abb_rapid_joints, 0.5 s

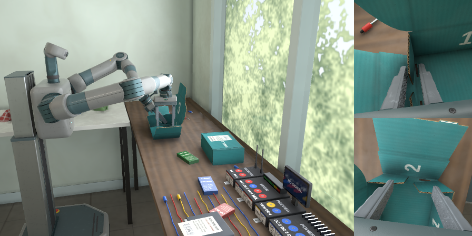R joints 107 23 -103 84 -72 86 -29, 658 -105 93, -2 0 -100, -100 3 2, 79. L joints 116 26 -127 115 58 -58 101, 693 127 36, 62 0 -78, -1 -100 -1, 24. Torso joints 598. Base. Camera 388 -1771 655, 19 94 -30, 98 -20 -1
T_ROB_R: MoveAbsJ [107.5,23.1,-102.9,84.4,-72.4,86.3,-29.4], vmax, fine, tool0;
T_ROB_R: g_MoveTo 79.3;
T_ROB_L: MoveAbsJ [116.1,26.0,-127.5,114.7,57.7,-58.3,101.1], vmax, fine, tool0;
T_ROB_L: g_MoveTo 24.0;
Set_torso [597.6];
Set_base [0.0,0.0,0.0];

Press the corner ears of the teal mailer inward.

T_ROB_R: MoveAbsJ [106.8,23.1,-103.4,85.0,-73.4,85.3,-29.4], vmax, fine, tool0;
T_ROB_R: g_MoveTo 79.7;
T_ROB_L: MoveAbsJ [110.3,27.3,-126.6,121.3,34.9,-68.1,114.1], vmax, fine, tool0;
T_ROB_L: g_MoveTo 11.4;
Set_base [0.1,-0.1,0.0];
